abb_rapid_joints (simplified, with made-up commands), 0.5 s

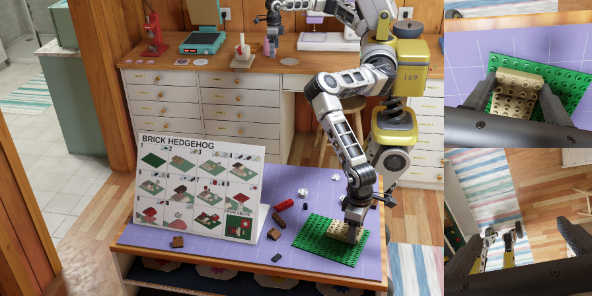R joints 108 50 -97 86 -79 97 -144, 488 -285 229, 0 0 -100, 0 -100 0, 110. L joints 112 47 109 88 70 56 37, 97 660 39, 0 0 -100, 29 96 0, 63. Torso joints 442. Base. Camera 159 1707 1019, 25 -80 -55, -97 -25 -8
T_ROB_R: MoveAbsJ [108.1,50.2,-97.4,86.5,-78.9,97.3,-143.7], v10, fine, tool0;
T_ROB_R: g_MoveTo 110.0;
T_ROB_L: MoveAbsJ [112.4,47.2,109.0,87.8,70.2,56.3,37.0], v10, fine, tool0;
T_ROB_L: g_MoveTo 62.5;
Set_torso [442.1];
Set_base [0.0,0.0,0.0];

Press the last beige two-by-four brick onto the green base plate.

T_ROB_R: MoveAbsJ [108.2,49.7,-97.3,86.4,-78.8,97.4,-143.4], v10, fine, tool0;
T_ROB_L: MoveAbsJ [110.6,49.0,112.1,86.1,70.3,54.7,37.5], v30, fine, tool0;
T_ROB_L: g_MoveTo 52.5;
